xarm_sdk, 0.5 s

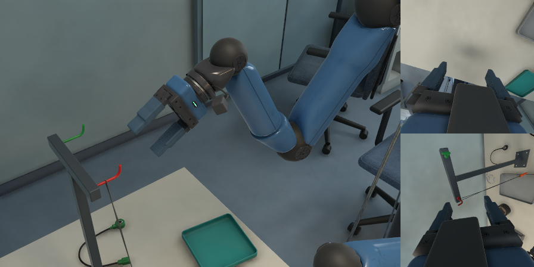R 579 -405 480, 86 -15 -49, -48 8 -87, 78. L 531 -10 182, 0 0 -100, 0 -100 0, 94. Camera 998 132 1022, -57 -54 -62, -69 73 0
right.set_servo_cartesian([579.2, -405.3, 480.5, -119.4, -0.3, -100.1])
right.set_gripper_position(701)
left.set_servo_cartesian([531.4, -10.3, 181.7, -180.0, 0.0, 0.0])
left.set_gripper_position(850)

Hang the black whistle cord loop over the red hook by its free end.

right.set_servo_cartesian([566.6, -403.2, 481.1, -119.6, -0.1, -100.1])
right.set_gripper_position(849)
left.set_servo_cartesian([531.9, -10.4, 181.4, -180.0, 0.0, 0.0])
